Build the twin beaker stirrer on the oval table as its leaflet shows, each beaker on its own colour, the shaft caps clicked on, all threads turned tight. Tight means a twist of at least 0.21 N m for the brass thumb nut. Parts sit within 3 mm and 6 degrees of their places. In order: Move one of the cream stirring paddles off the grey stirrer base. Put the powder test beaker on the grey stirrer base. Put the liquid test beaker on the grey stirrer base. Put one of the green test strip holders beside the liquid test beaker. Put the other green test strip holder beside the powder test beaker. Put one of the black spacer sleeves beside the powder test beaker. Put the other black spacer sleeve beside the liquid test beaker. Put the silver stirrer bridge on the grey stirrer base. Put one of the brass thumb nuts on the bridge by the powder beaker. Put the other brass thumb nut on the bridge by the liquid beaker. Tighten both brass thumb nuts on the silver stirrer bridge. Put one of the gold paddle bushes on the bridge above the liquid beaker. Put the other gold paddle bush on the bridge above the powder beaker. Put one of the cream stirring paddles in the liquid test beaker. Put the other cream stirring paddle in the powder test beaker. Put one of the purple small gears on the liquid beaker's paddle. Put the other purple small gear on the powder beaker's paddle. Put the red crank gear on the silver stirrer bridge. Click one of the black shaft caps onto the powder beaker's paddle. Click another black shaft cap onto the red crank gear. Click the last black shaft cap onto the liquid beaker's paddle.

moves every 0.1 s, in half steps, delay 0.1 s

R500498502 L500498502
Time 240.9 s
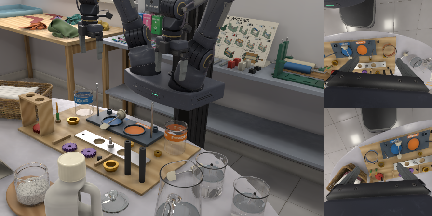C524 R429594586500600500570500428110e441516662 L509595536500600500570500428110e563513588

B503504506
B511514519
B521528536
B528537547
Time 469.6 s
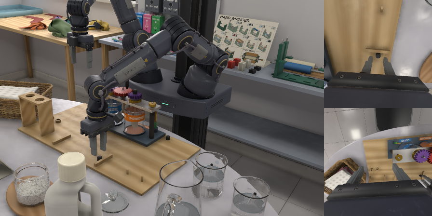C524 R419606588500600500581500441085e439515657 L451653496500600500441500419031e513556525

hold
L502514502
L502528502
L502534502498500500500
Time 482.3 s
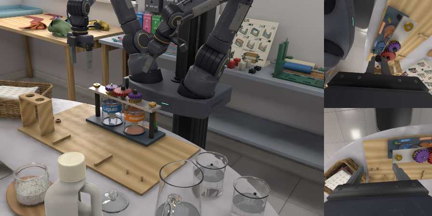C524 R419606588500600500581500441085e439515657 L481600563460591512469499405016e572514565

L377534517500476502500
L384544502500478502500
L407542495500482502500
L431534493500486502500
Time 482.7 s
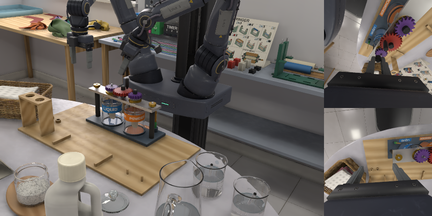C524 R418606588500600500581500441085e439515657 L457607565458591507485500401016e548518551

L464520495
hold
hold
hold
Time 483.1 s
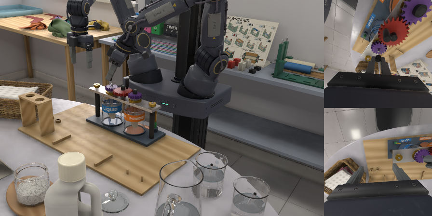C524 R419606588500600500581500441085e439515657 L450611564458590505489500401016e542519550

L510508499
L516516499498500500500
L514516499
L508510499
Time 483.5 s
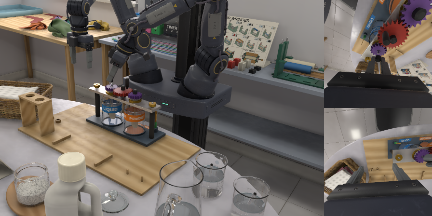C524 R419606588500600500581500441085e439515657 L452613564458590504489499401016e542519550

L502508500
L502510500
L502508502
L502504502
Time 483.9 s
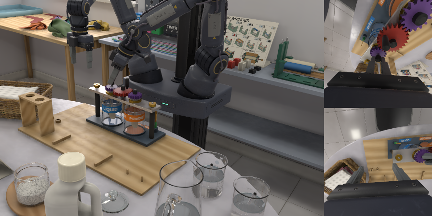C524 R419606588500600500581500441085e439515657 L452615564458590504489499401016e542519550

hold
hold
L502510502
L502518502
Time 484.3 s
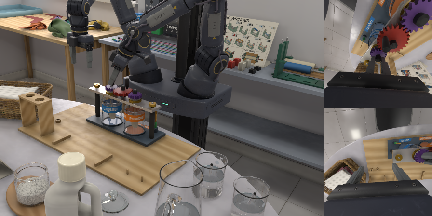C524 R419606588500600500581500441085e439515657 L452616564458590504489499401016e541519550

L502514502
hold
hold
L504502500
L504494502
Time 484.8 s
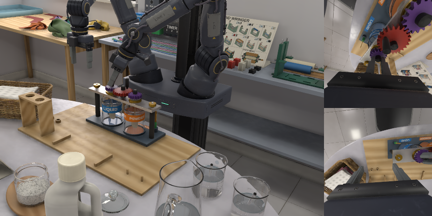C524 R419606588500600500581500441085e439515657 L452616564457590504489499401016e541519550

hold
L502494502
L502496500
hold
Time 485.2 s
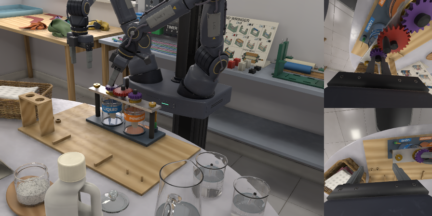C524 R419606588500600500581500441085e439515657 L452616564458591504489499401016e541519550

hold
L502502502
L502504502500500500510
L502502500500500500509
L502500500
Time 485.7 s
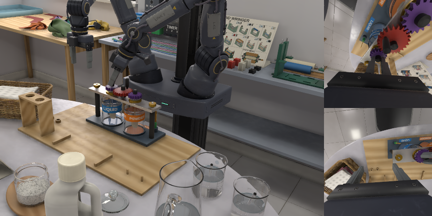C524 R419606588500600500581500441085e439515657 L452616564458591504489499401016e541519550

hold
L502496502
L508476497500498500500
L517454491500496498505
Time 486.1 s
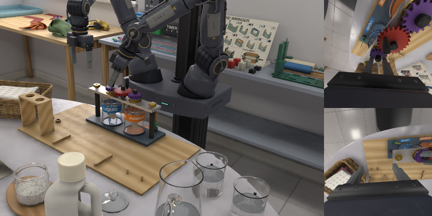C524 R419606588500600500581500441085e439515657 L452616564458591504489499401025e542519550

L542438473499494490500
L567436451499490482510
L588444438498486476500
L599456431500484474516
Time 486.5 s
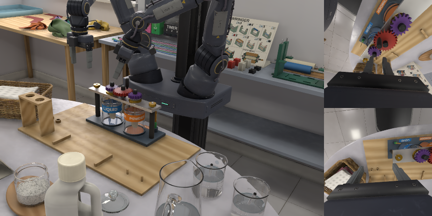C524 R419606588500600500581500441085e439515657 L462604557465594501495499400025e556516554

L605472426500484472500
L607486424500484472522
L607494426502484470500
L605496428502484472503
